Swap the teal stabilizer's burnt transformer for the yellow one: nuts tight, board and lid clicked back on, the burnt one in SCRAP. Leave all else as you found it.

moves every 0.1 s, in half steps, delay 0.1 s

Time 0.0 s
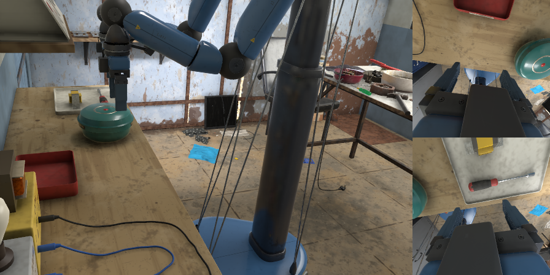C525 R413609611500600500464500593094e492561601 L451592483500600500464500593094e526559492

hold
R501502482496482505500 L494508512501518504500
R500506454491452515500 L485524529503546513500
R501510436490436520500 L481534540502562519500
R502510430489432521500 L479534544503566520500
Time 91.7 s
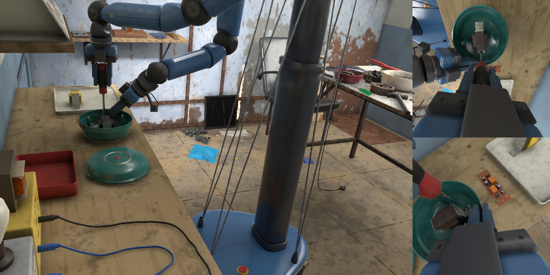C525 R426631562429570503505501600011e527568609 L423602551500600500402500478033e499531530

L503500500500384500500
L503498500500392500510
L500498500500432500507
hold
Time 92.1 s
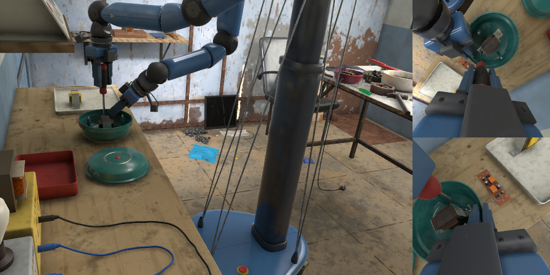C525 R426631562429570503505501600011e527568609 L423602551500600500449500414033e499532530

hold
L500498500500500500500
hold
hold
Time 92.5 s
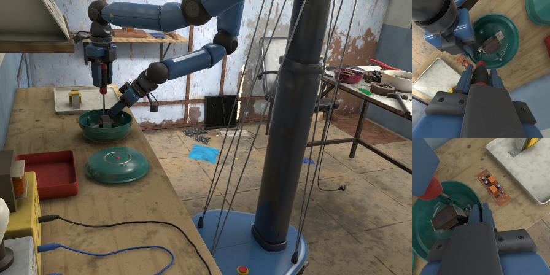C525 R426631562429570503505502600011e527568609 L423601551500600500453500412040e499531530

hold
L502500499500550500500
L501500502500600500500
L500500500500616500500
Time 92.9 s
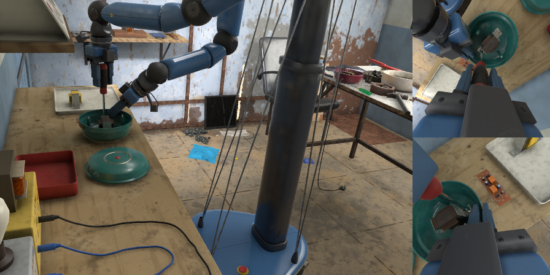C525 R426631562429570503505502600011e527568609 L423601551500600500431500427040e499531530

L500500500500616500500
L500500500500616500500
L500500500500616500500
L500498500500618500500
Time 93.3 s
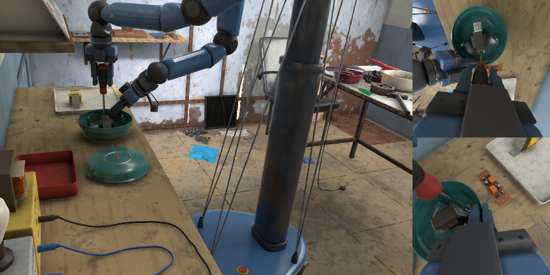C525 R426631562429570503505502600011e527568609 L423602551500600500400500507040e499531530

L502498499500618500500
L502500499500616500500
L500500500500616500500
L500500500500618500500
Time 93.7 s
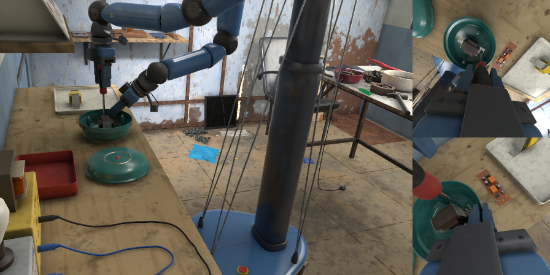C525 R426631562429570503505502600011e527568609 L423602551500600500444500583040e499532530

L500500500500618500500
L500500500499616498500
L500498500500616500500
L500498500500616500500
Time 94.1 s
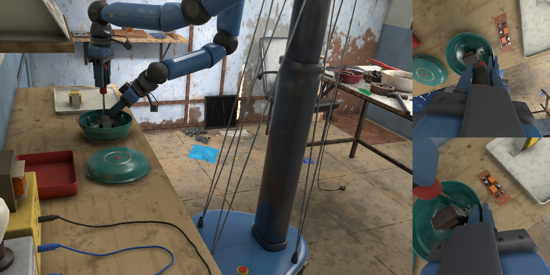C525 R426631562429570503505502600011e527568609 L423602551500600500530500596040e499531530

L502500499500616500500
L500500500500618500500
L500500500500618500500
L500498500500616500500
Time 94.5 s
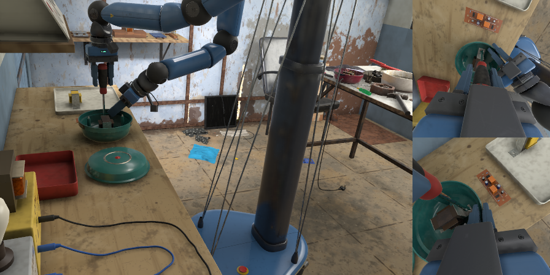C525 R426631562429570503505502600011e527568609 L423602551500600500593500536040e499531530

L501500502500616500500
L500500500500618500500
L500500500500618500500
L502498499500616500500
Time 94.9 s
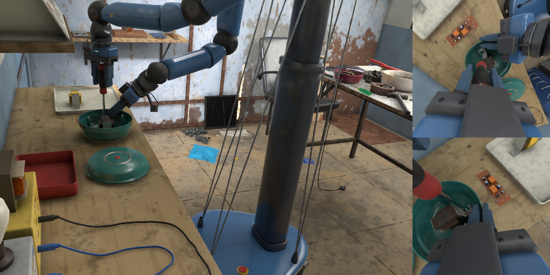C525 R426631562429570503505502600011e527568609 L423602551500600500586500450040e499531530

L502498499500616500500
L500500500500618500500
L500500500500608500460
L500500500500566500500
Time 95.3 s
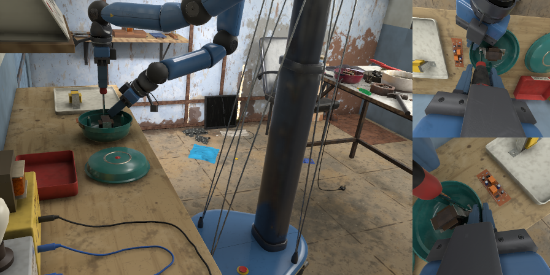C525 R426631562429570503505502600011e527568609 L423602551500600500516500401040e499531530

L500500500500522500500
hold
hold
hold
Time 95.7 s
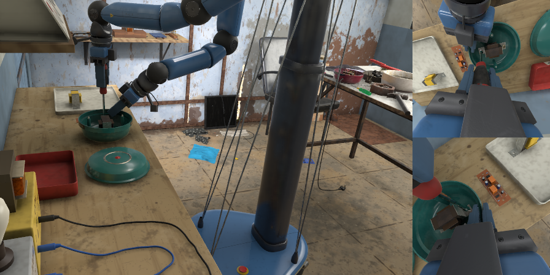C525 R426631562429570503505502600011e527568609 L423602551500600500497500400033e499531530

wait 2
L500498500500452500500
L500498500500402500500
L500498500501384502500
L500498500501384502500
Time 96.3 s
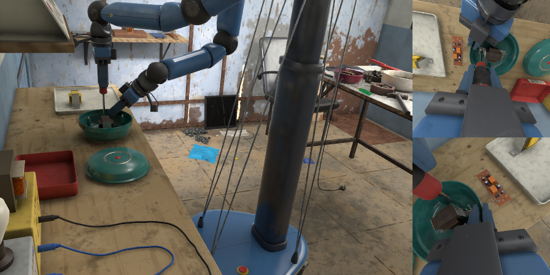C525 R426631562429570503505501600011e527568609 L423602551500600500543500410033e499531530

L500498500500384500500
L500498500500384500500
L500500500498382501500
L500500500498382501500
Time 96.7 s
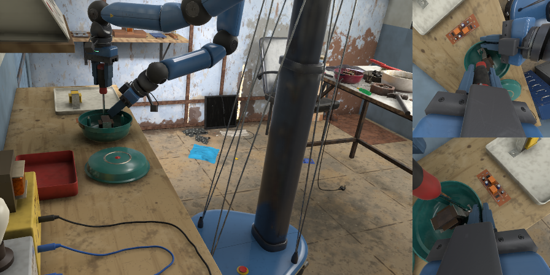C525 R426631562429570503505501600011e527568609 L423602551500600500597500477033e499531530

L500500500498384501500
L499498498498384501500
L499498498498384501500
L499500498498382501500
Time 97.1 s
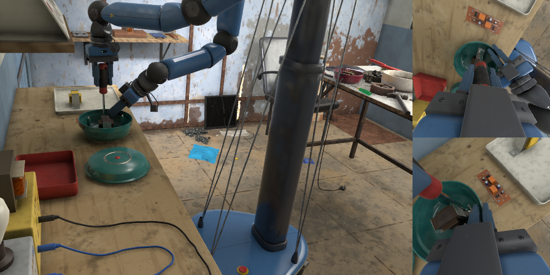C525 R426631562429570503505501600011e527568609 L423602551500600500579500562033e499531530

L499500498498382501500
L500500497498384501500
L500500497498384501500
L502500499497382500500
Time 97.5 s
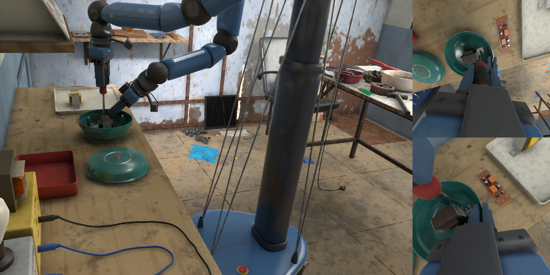C525 R426631562429570503505502600011e527568609 L423602551500600501501499600033e499531530

L502500499497382500500
L502500499497384500500
L502500499499384498500
L502498499499384498500
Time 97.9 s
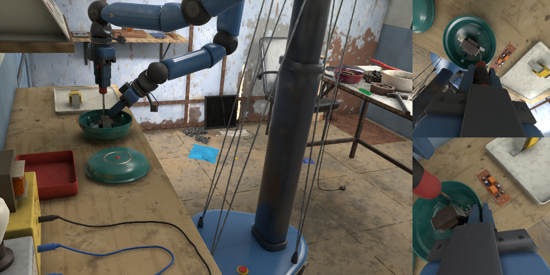C525 R426631562429570503505502600011e527568609 L423602551500600500422500563033e499531530

L502498499499382498500
L502500499499382498500
L503500500500384500500
L503498500500384500500
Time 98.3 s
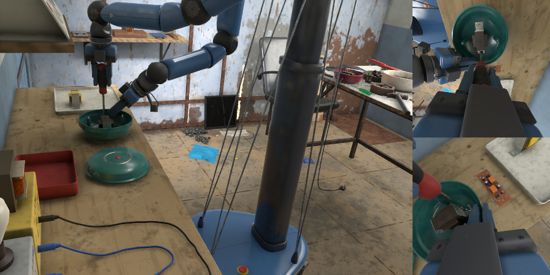C525 R426631562429570503505502600011e527568609 L423602551500600500402500478033e499531530

L500498500499382498500
L500498500499392498510
L500498500500434500507
L503498500500476500500
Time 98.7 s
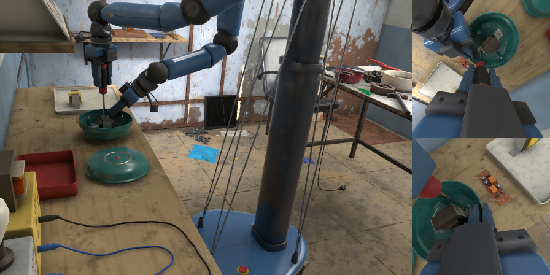C525 R426631562429570503505502600011e527568609 L423602551500600500449500414035e499531530

hold
L500500500
hold
hold
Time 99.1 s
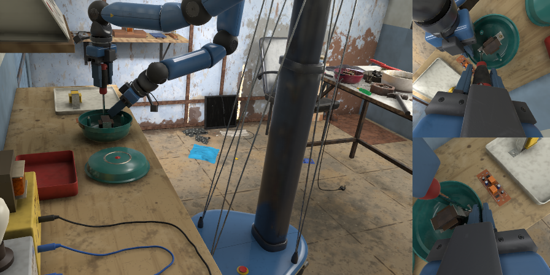C525 R426631562429570503505502600011e527568609 L423601551500600500453500412040e499531530

hold
L500500500500550500500
L500500500500600500500
L500498500500616500500
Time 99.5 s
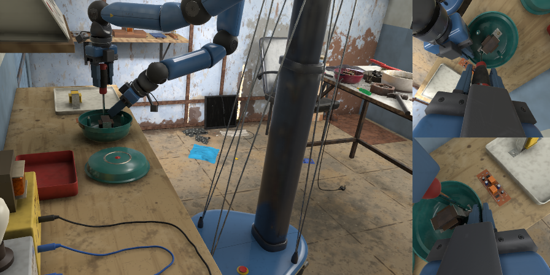C525 R426631562429570503505502600011e527568609 L423602551500600500432500427040e499531530

L500498500500616500500
L502500499502616499500
L502500499502618499500
L500500500500618500500
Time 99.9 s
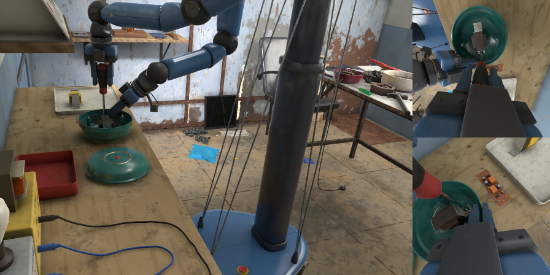C525 R426631562429570503505502600011e527568609 L423602551500600500400500508040e499531530

L500500500500616500500
L500500500500616500500
L500498500500618500500
L500498500500618500500
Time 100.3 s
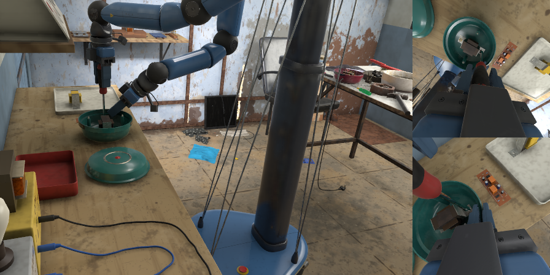C525 R426631562429570503505502600011e527568609 L423602551500600500444500583040e499531530

L500500500500616500500
L502500499500616500500
L503500500500616500500
L500500500500616500500
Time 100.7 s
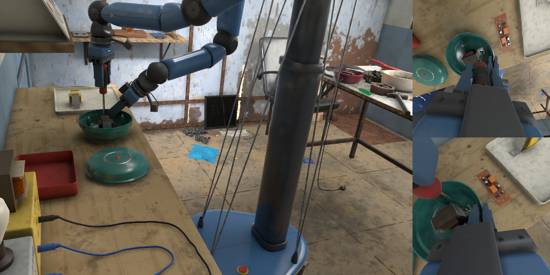C525 R426631562429570503505502600011e527568609 L423601551500600500529500596040e499531530

L500500500500618500500
L500498500500618500500
L500500500500616500500
L500500500500616500500
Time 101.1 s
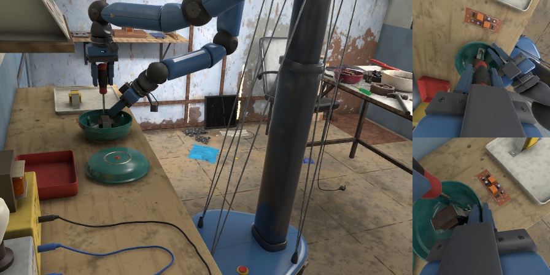C525 R426631562429570503505502600011e527568609 L423602551500600500593500536040e499532530

L502500499500616500500
L500498500500618500500
L500498500500618500500
L500500500500618500500
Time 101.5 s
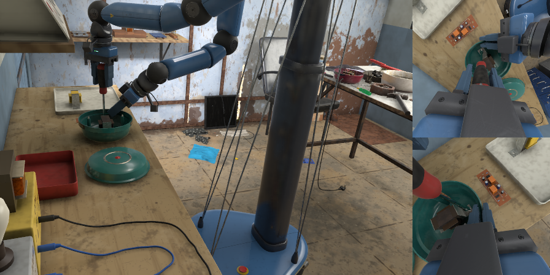C525 R426631562429570503505502600011e527568609 L423601551500600500587500450040e499531530

L500500500500616500500
L500498500500616500500
L500498500500608500460
L500500500500566500500
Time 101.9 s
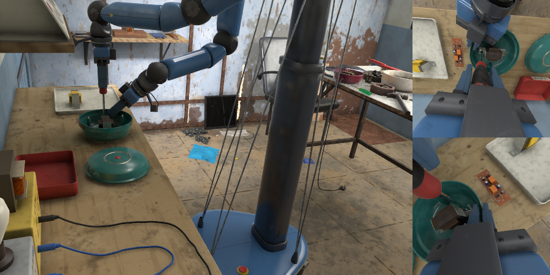C525 R426631562429570503505502600011e527568609 L423601551500600500516500401040e499531530

L500500500500524500500
hold
hold
hold
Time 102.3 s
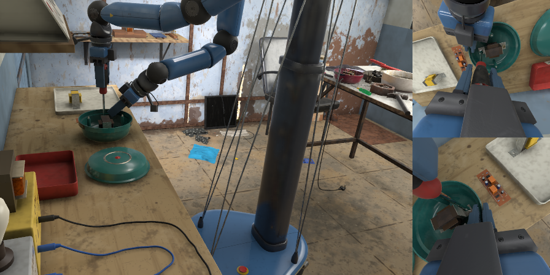C525 R426631562429570503505502600011e527568609 L423602551500600500496500400040e499531530

hold
hold
hold
hold
L500500500500450500500
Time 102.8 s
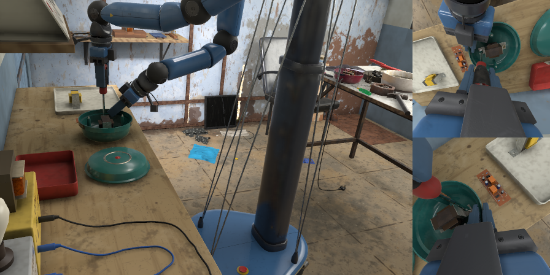C525 R426631562429570503505502600011e527568609 L423602551500600500496500400032e499531530

L500500500500400500500
L500500500501384502500
L500500500500384503500
L500500500498384501500
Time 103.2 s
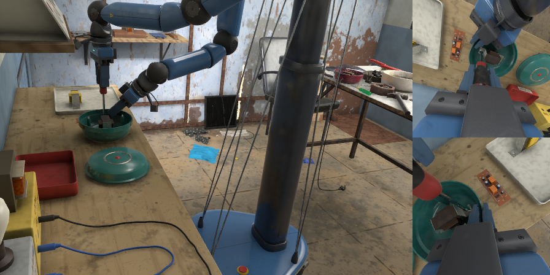C525 R426631562429570503505502600011e527568609 L423602551500600500562500422032e499531530

L500500500500384500500
L500500500500382500500
L500500500498382501500
L500500500498384501500
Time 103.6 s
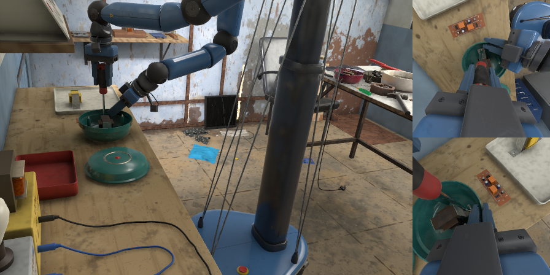C525 R426631562429570503505502600011e527568609 L423602551500600500600500500032e499531530

L499500498498384501500
L499500498500382500500
L499500498498382501500
L500500500498384501500
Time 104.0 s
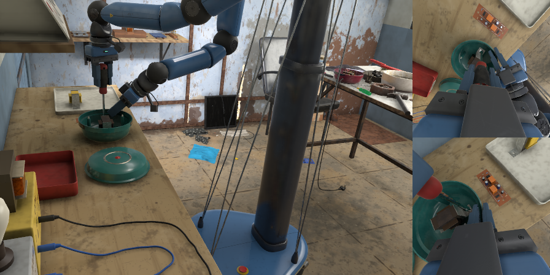C525 R426631562429570503505502600011e527568609 L423602551500600501562499578032e499531530

L502500499498384501500
L502500499498384501500
L500500497500382500500
L499500498499382498500
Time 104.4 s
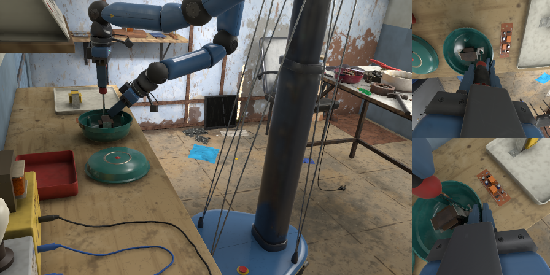C525 R426631562429570503505502600011e527568609 L423602551500600500478500598032e499532530

L500500500499384498500
L502500499497384500500
L502500499498382501500
L502500499500382500500
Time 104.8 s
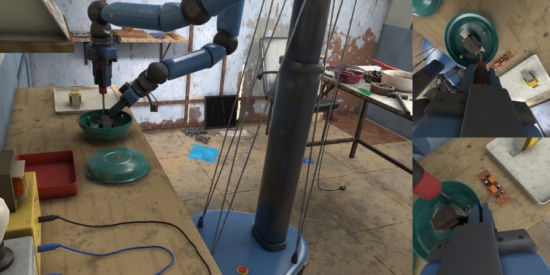C525 R426631562429570503505502600011e527568609 L423602551500600500410500544032e499531530

L502500499500384500500
L500500500499384498500
L500500500499382498500
L503500500500384500500
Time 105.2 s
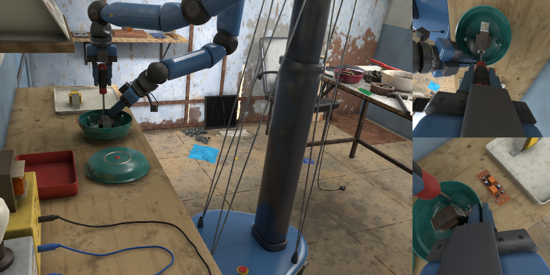C525 R426631562429570503505502600011e527568609 L422602551500600500410500457032e499531530

L503500500500392500510
L500500500500432500508
hold
hold
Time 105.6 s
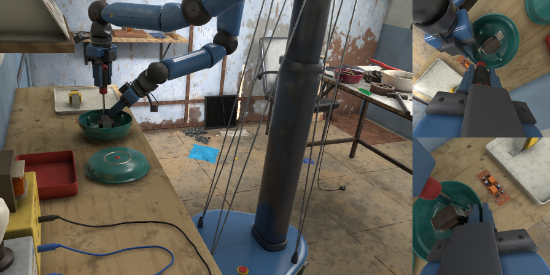C525 R426631562429570503505502600011e527568609 L423602551500600500453500412040e499531530

L500498500500500500500
hold
hold
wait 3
L500500500500550500500
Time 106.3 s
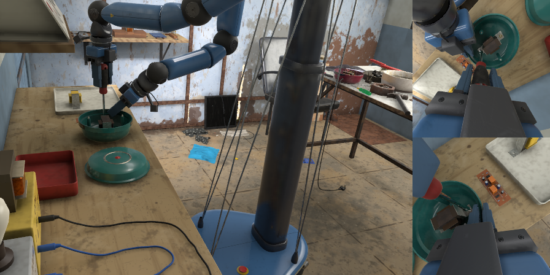C525 R426631562429570503505502600011e527568609 L423602551500600500453500412040e499531530

L500500500500600500500
L500498500500614500500
L500498500500616500500
L502500499500618500500
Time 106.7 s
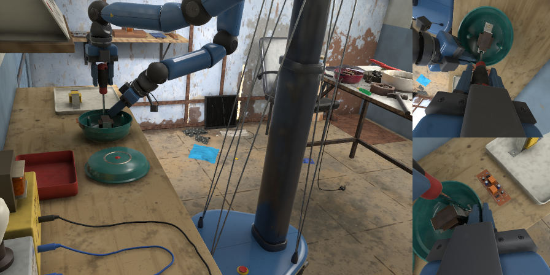C525 R426631562429570503505502600011e527568609 L423601551500600500407500463040e499531530

L502500499500618500500
L500500500500616500500
L500500500500616500500
L500500500500616500500
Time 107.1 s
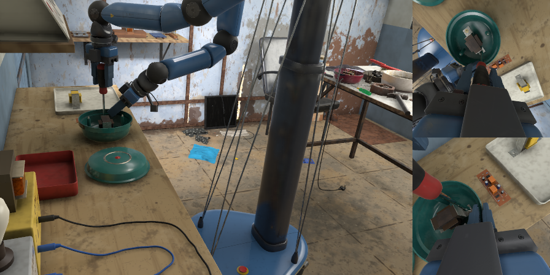C525 R426631562429570503505502600011e527568609 L423602551500600500414500550040e499532530

L500500500499616498500
L500498500499616498500
L501498502500618500500
L500498500500618500500
